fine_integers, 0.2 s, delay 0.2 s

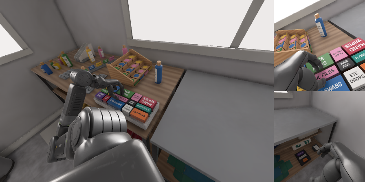R 246 -520 129, 24 42 -87, 87 -49 0, 65, tips 15 7 124, 24 87 125, 6 87 125, -10 40 66, -21 39 59. L 147 506 90, 15 -21 -97, -86 -50 -2, 27, tips 14 -26 124, 23 -68 125, 6 -68 125, -10 -43 56, -22 -42 51. Base. Head 63 40. Camera 91 75 497, 27 68 -68, 88 -46 -11
24643,-52024,12914,-24332,-14209,-6301,6536,1478,652,12437,2417,8721,12534,619,8656,12539,-975,4035,6579,-2113,3900,5936,14738,50591,8972,26067,-15066,3584,2661,1448,-2626,12394,2344,-6767,12547,604,-6807,12500,-1014,-4340,5581,-2194,-4164,5129,0,0,0,10964,6992

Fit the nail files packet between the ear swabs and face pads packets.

24639,-52022,12914,-24334,-14211,-6305,6598,1489,613,12435,2413,8770,12534,615,8662,12538,-981,4052,6543,-2083,3900,5936,14360,50849,12482,26067,-15063,3584,4581,1443,-1678,12395,2342,-7749,12550,605,-7789,12505,-1014,-4140,6081,-2194,-3964,5529,2,2,0,10960,6992
